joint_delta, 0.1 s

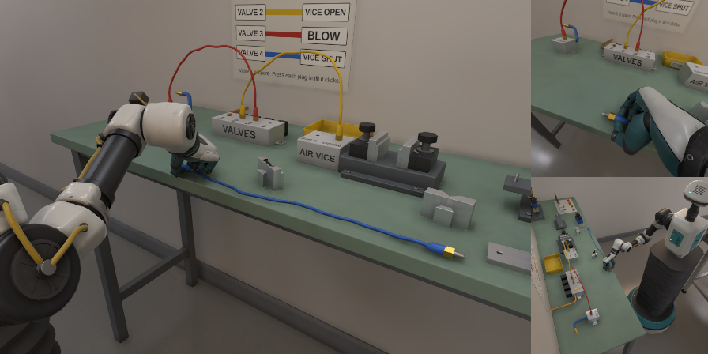R joints -8 24 123 26 -60 38, 444 -250 859, 21 45 -87, 96 -27 9, 1, tips 18 34 106, 18 57 108, 7 44 67, -10 40 59, -21 40 53. Torso joints 347. Base. Camera -199 -662 1181, 86 30 -41, 33 -94 0

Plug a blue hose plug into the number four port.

R511515525501469520499t502520487i504480486m500500497r500501499l500500499 B500500500
